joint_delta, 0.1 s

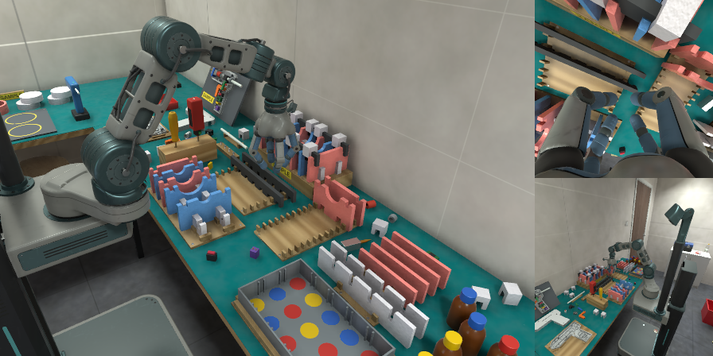R joints 62 -64 28 90 0 63 114, 559 -130 146, -1 0 -100, -36 -93 0, 37, tips 0 -28 157, 28 0 157, 0 28 157, -29 0 158. Torso joints 531. Base. Camera -9 -923 699, 48 70 -53, 83 -56 1

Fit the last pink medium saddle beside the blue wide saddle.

R460591556406507532533499t500500500i500500500m500500500r500500500 B500500500
